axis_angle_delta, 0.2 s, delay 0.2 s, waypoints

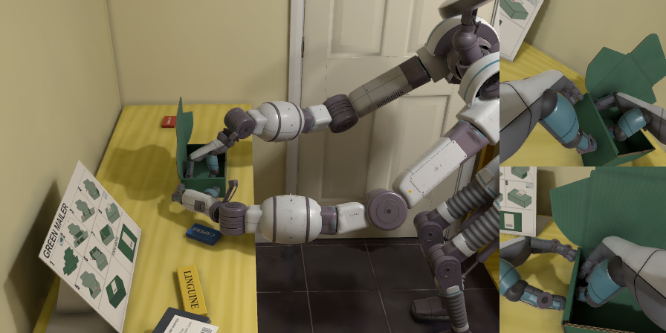R 992 112 829, 7 42 -90, 99 -16 1, 19, tips 20 38 153, 29 78 154, 6 78 154. L 995 156 849, 1 -95 -30, -100 0 -4, 91, tips 20 -5 154, 28 -115 155, 6 -116 155. Base. Camera 835 1729 1902, 0 -85 -52, -100 1 -1

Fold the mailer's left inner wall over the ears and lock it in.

right position: -0.1 0.3 -0.5; rotation: 0.15 0.47 0.87 0.9; gripper: 2.0; thumb: 0.1 -0.1 0.0; index: 0.1 0.3 0.1; middle: 0.0 0.0 0.0
left position: 0.0 0.5 0.0; rotation: 0.34 -0.02 -0.94 0.9; gripper: 9.6; thumb: 0.1 0.5 0.0; index: 0.2 -0.1 0.0; middle: 0.0 0.0 0.0
base: 0.1 0.0 0.0
